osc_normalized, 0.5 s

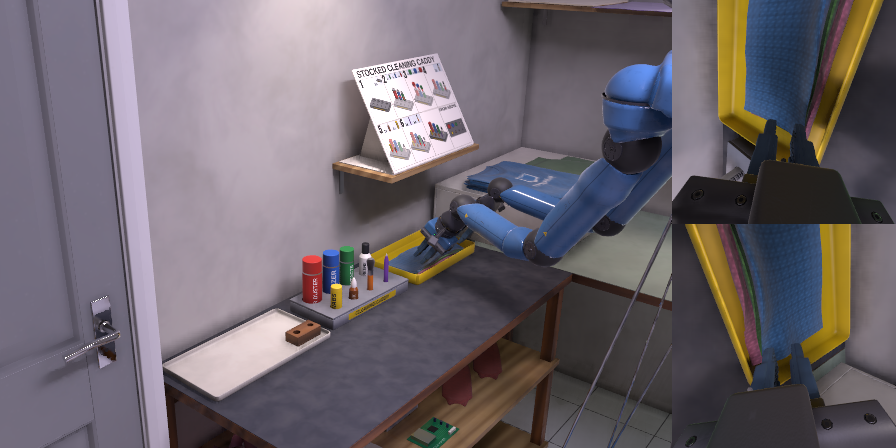R 700 -181 66, 58 0 -82, 82 0 58, 18. L 699 27 66, 57 0 -82, -82 -1 -57, 18. Base. Camera -414 1703 938, 61 -71 -36, -76 -66 0

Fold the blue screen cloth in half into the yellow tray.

[-0.335, -0.003, 0.249, 0.002, 0.108, -0.001, 0.12, -0.326, -0.004, 0.247, -0.004, 0.106, -0.001, 0.12, 0.000, 0.000, 0.000]
